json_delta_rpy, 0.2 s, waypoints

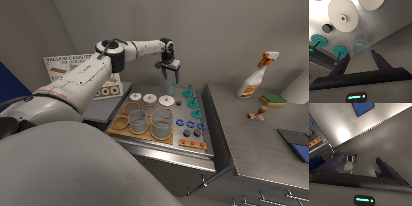R 400 -300 245, 0 0 -100, -11 -99 0, 128. L 720 388 109, 40 1 -92, -2 100 0, 86. Base. Head 40 42. Camera 134 54 479, 57 48 -67, 64 -76 0

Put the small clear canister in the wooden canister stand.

{"right": {"position": {"x": -0.2, "y": -0.5, "z": 0.3}}, "left": {"position": {"x": 0.0, "y": 0.2, "z": -16.5}, "rotation": {"roll": 0.0, "pitch": -0.2, "yaw": 0.2}}, "base": {"forward": 0.2, "left": -0.1, "turn_left": 0.0}, "head": {"pan": -1.0, "tilt": 0.0}}
